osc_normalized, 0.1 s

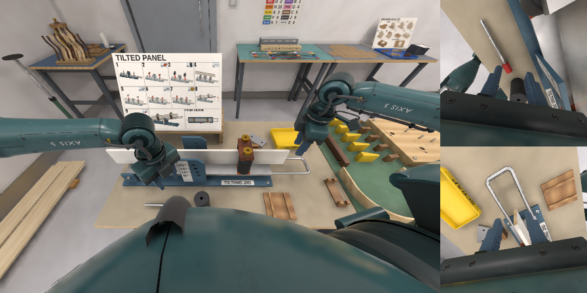R 355 -366 173, 1 0 -100, -88 48 -1, 42. L 366 82 131, -1 -2 -100, 57 -82 1, 42. Base. Head -15 49. Camera 105 -20 550, 64 -17 -75, -26 -97 0

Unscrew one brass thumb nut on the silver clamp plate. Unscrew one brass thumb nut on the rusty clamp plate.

[0.013, 0.092, 0.027, -0.007, -0.002, -0.333, 0.24, 0.040, 0.024, 0.069, 0.006, -0.002, -0.180, 0.24, 0.000, 0.000, 0.000, 0.000, 0.000]
